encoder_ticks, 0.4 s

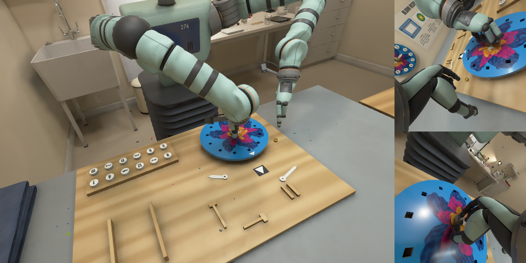R joints 112 18 -121 64 -34 76 43, 462 41 38, 0 0 -100, -84 54 0, 11, tips 14 22 91, 15 54 91, 6 36 62. L joints 102 77 -110 120 69 -31 51, 491 192 68, 0 0 -100, -77 64 0, 48, tips 13 2 103, 12 -80 105, 5 -37 62. Torso joints 200. Base. Camera 915 -239 480, -74 25 -62, 40 91 -10
3319,2252,674,2782,1663,2914,2540,11,14,22,91,15,54,91,6,36,62,3207,2923,797,3412,2828,1698,2633,48,13,2,103,12,-80,105,5,-37,62,200,0,0,2048

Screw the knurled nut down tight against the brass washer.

3384,2388,627,3095,1922,2307,3114,0,15,28,88,15,50,89,6,36,57,3207,2925,797,3412,2828,1699,2631,48,13,2,104,13,-80,105,5,-36,62,200,0,0,2048
